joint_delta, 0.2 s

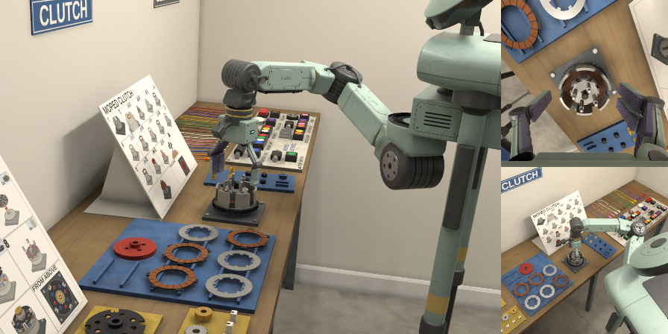R joints 47 107 -74 117 -68 96 -5, 618 107 920, 0 0 -100, 98 -20 0, 105. Torso joints 582. Base. Camera -13 1371 1426, 40 -86 -32, -89 -44 6

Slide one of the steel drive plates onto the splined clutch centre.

R445517514464520518469500 B500500500
